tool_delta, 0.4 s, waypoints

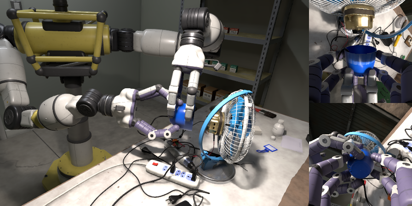R 94 352 677, 98 0 -22, -10 90 -43, 63, tips 30 -44 234, 29 45 234, -29 45 234, -29 -45 234. L 111 342 677, -11 91 -41, -21 -42 -88, 88, tips 30 56 234, 29 -57 235, -29 -45 234, -29 44 234. Camera 1273, 2 41 91, 100 -5 0

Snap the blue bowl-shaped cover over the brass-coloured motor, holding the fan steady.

R500499499500500500485t500527492i500462487m500461487r500539487 L500500500500500500533t500517500i500484500m500472501r500529501
